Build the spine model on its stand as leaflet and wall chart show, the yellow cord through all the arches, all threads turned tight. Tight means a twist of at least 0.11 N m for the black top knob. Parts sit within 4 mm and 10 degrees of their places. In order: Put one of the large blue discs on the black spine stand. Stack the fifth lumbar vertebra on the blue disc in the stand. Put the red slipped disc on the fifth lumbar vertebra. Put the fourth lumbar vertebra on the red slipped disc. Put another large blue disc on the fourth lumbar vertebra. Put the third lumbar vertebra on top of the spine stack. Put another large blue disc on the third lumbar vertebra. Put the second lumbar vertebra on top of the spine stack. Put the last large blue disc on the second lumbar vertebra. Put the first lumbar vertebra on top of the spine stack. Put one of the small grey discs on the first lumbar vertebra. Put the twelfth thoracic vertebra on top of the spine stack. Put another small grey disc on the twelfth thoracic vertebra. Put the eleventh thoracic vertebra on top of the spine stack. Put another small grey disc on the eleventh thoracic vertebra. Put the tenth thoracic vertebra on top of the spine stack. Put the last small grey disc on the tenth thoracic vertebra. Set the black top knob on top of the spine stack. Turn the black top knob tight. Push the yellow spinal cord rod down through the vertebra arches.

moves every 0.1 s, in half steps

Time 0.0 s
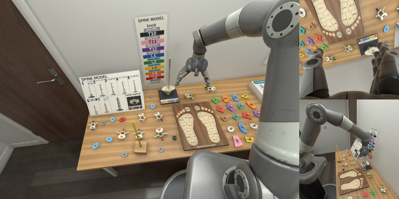C551 R553651406500600500404500528152t500408676i530590678m500590678r470590678e570533321

hold
Ri500503499r500503499
Ri500513494r500513494
Ri500520490r500520490
Ri500528483r500528483
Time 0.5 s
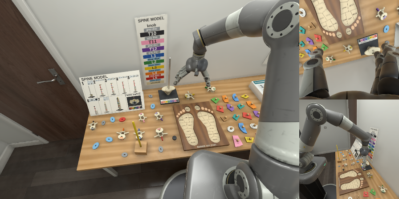C551 R553651406500600500404500528152t500408676i530606671m500590678r470606671e570533321

Ri500522485r500522485
Ri500512491r500512491
Ri500506495r500506495
Ri500503497r500503497
Rt500501500m500499500
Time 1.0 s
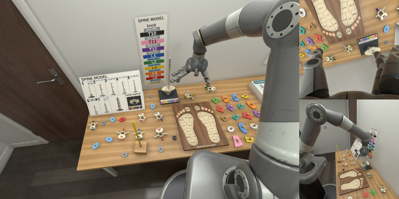C551 R553651406500600500404500528152t500407676i530623659m500590678r470623659e570533321

R498496498t500509500m500491500
R491488495500498500500t500512500m500488500
R474486488500490500500t500511499m500489499
R452492479500484500500t500509499m500490499
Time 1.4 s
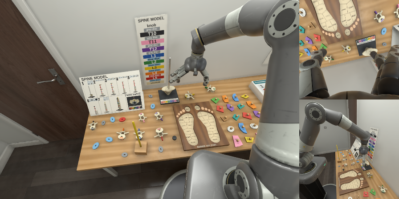C551 R549649404500600500403500523134t500420676i530621660m500577678r470621660e570532320

R429504470500478500500t500508500m500489500
R409514463500470500500t500507500m500488500
R403522458500468500500t500507500m500488500
R398524457500466500500t500507500m500488500
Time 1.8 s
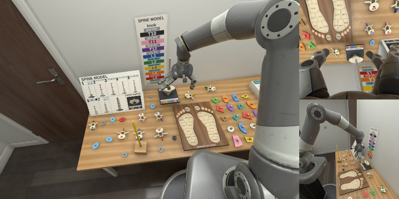C551 R532652397500600500400500504114t500427676i530621660m500564678r470621660e564531318

R398526457500466500500t500507500m500488500
R398528455500466502500t500508500m500488500
R398530455500466502500t500509500m500488498
R398528457500466500500t500509499m500488492
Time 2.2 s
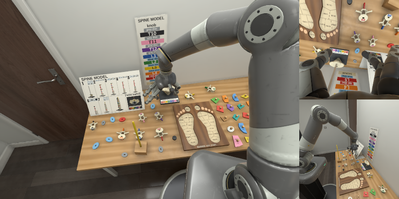C551 R507659386500600500403500475088t500436676i530621660m500548677r470621660e557533320

R398526457500466500500t500510499m500488487
R398528457500466502500t500510500m500488485
R398528457500466502500t500510500m500496492
R400528455498466502500t500510497m500497495
